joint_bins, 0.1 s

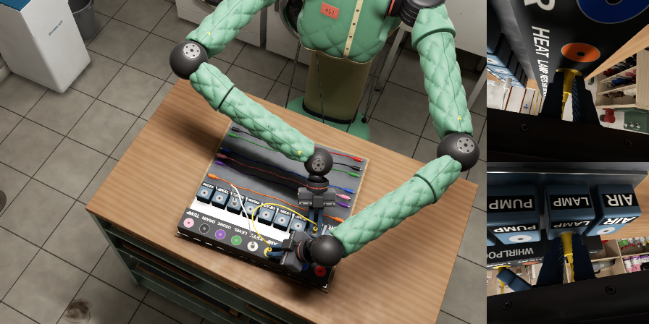R joints 94 17 -108 99 42 -57 83, 858 149 75, 68 24 -69, -34 94 0, 12. L joints 81 29 -85 66 122 -61 -65, 986 53 86, 1 -72 -69, 100 1 0, 12. Torso joints 657. Base. Camera 1513 183 1541, -47 -19 -86, -37 93 -1

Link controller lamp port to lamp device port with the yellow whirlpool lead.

128 128 128 128 128 128 128 0 128 128 128 128 128 128 128 0 128 128 128 128
